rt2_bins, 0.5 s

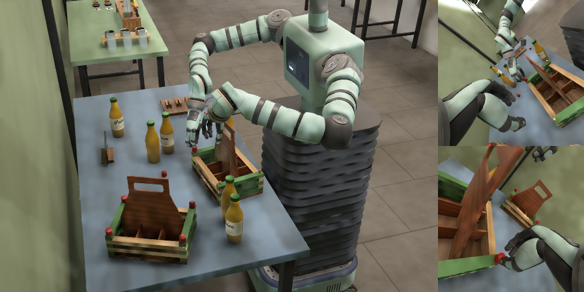R 480 37 119, 0 0 -100, 60 80 0, 12, tips 13 28 105, 18 53 105, 4 52 105. L 472 249 264, 0 -1 -100, -27 96 -1, 34, tips 13 -16 105, 18 -62 106, 4 -63 106. Base. Camera 802 1418 1019, -24 -81 -54, -96 29 -1

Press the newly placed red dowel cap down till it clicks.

0 128 128 119 128 128 128 255 128 132 128 128 124 128 128 122 128 128 128 128 128 128 128 146 128 128 128 128 128 128 128 128 128 128 128 128
